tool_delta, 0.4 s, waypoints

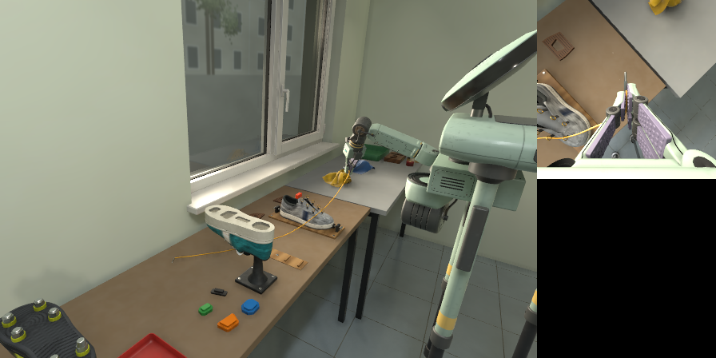R 399 444 1424, -3 91 41, 97 -7 23, 2. Base. Camera 1439, 1 33 94, 100 -3 0

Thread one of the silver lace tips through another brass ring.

R489477488505508426498 B500500500
